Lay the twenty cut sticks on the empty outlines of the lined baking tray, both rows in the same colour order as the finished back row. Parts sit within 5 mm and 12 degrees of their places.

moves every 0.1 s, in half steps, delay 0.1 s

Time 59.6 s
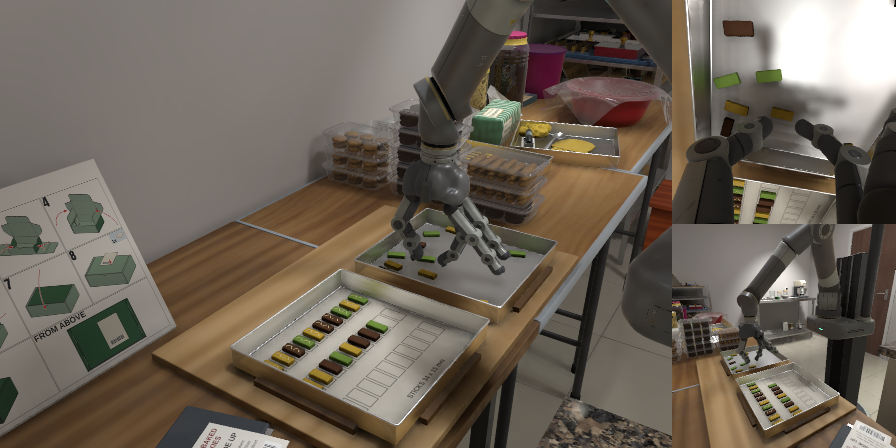C525 R539628506499600501591501458027t500474676i530622659m500524678r470625657e566490439

R500534500500530500500
R500532500500522500500m500495500
R500520500500508500500t500506500i500503497m500495500
R502508501t500501500m500499500
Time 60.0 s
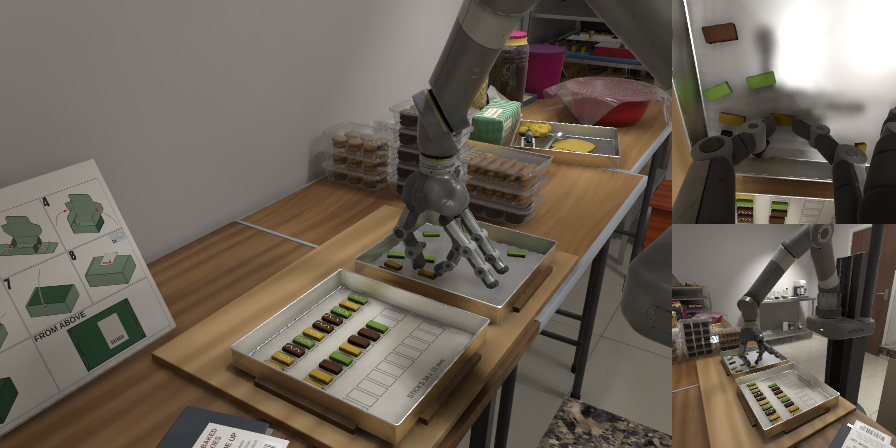C525 R539633506499600501584501446017t500479676i530621660m500520678r470625657e562494439

Rt500504499i500502498m500494498r500497503
Rt500506498i500497502m500490497r500493506
Ri500493505r500493506
Ri500493506r500492506
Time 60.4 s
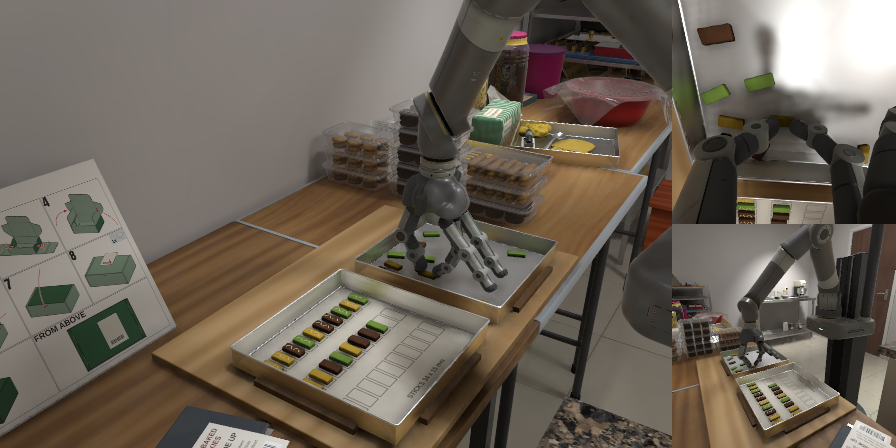C525 R539634506499600501584501445011t500482676i530619662m500516677r470622659e561494440

Ri500495503r500492506
R500498500i500498501r500492506
R500492500i500497502m500493497r500492505
R500480500i500493504r500492505
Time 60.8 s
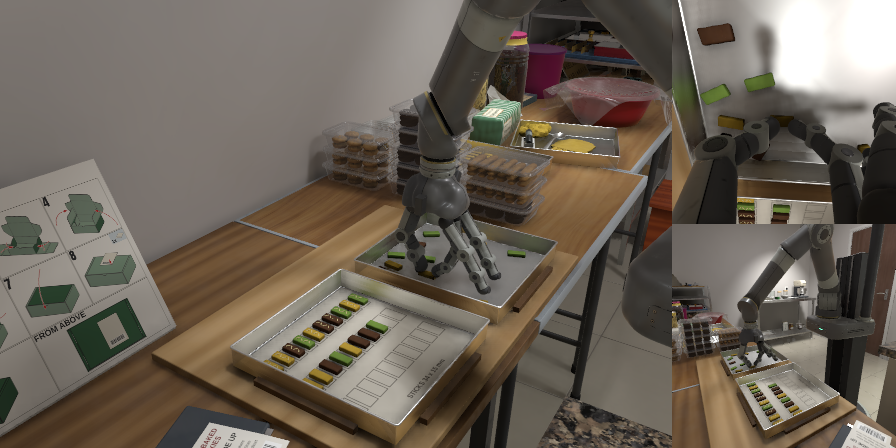C525 R539634506499600501584501445009t500483675i530609669m500515678r470613667e561494440

R500472500r500492505
R500480500i500496502r500492505
Ri500496502
R500500500i500496502r500496502
